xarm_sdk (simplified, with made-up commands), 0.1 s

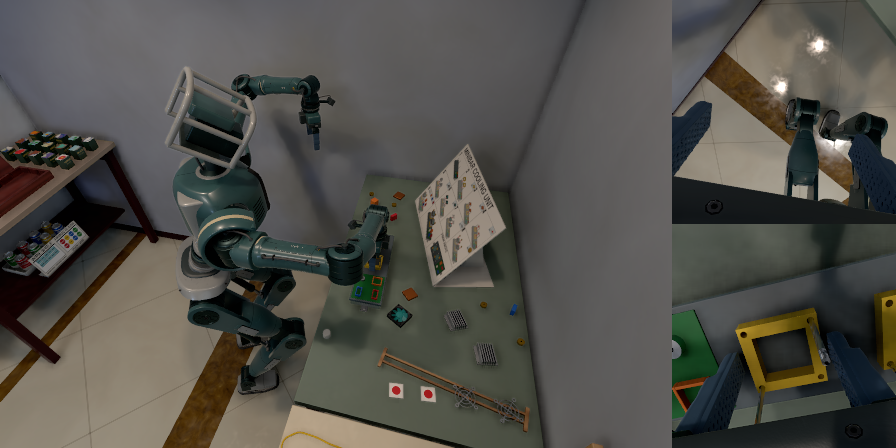R 479 -174 47, 0 -1 -100, 50 86 -1, 67. L 385 288 280, 0 0 -100, 0 -100 0, 110. Base. Camera 150 -933 1011, 18 70 -69, 96 -27 -2
right.set_servo_cartesian([479.2, -173.5, 47.2, -179.7, 0.2, 149.9])
right.set_gripper_position(519)
left.set_servo_cartesian([384.9, 288.0, 280.0, -180.0, -0.1, 0.1])
left.set_gripper_position(850)
base.move(0.0, 0.0, 0.0)

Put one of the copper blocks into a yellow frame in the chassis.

right.set_servo_cartesian([479.2, -173.5, 50.7, -179.7, 0.2, 149.9])
left.set_servo_cartesian([385.0, 287.8, 280.2, -180.0, -0.1, 0.1])
